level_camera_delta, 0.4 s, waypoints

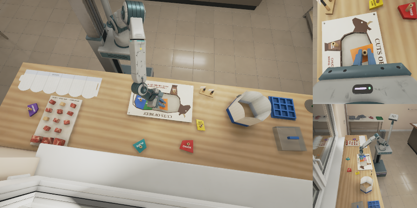R 44 884 319, 60 79 -11, -20 1 -98, 15. Base. Camera 1827, 0 94 34, 100 0 0

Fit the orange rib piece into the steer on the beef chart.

R503501501500500500486
